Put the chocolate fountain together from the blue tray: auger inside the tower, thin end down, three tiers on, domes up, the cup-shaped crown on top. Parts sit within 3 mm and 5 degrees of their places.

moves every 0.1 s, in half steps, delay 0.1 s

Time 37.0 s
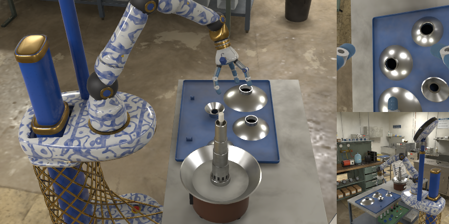C540 R549780620526588459427546551119t500432647i558534647m441534647e471683610

R528554589528476514500
R528556589528476514500
R528556589526478515500
R526556590526478515500
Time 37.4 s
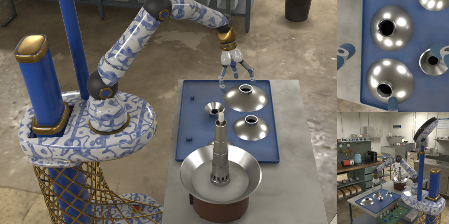C540 R554792640521596480415528545119t500432647i558534647m441534647e481691611

R526558590528476514500
R528558589528476514500
R529556587527478513500
R525554580525480512500
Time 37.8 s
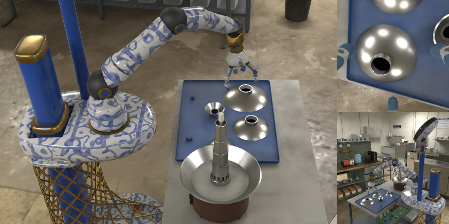C540 R559804660511599501406510533119t500432647i558534647m441534647e493705613

R517546557518484508500
R511538533512490505500
R507522512
hold
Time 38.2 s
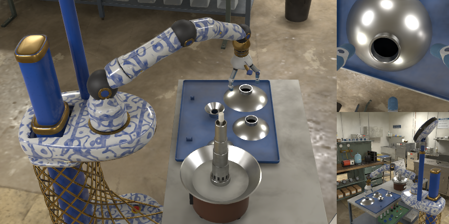C540 R562813671504599512403501525119t500432647i558534647m441534647e501719615

hold
hold
R495510498
R492522498502500499500
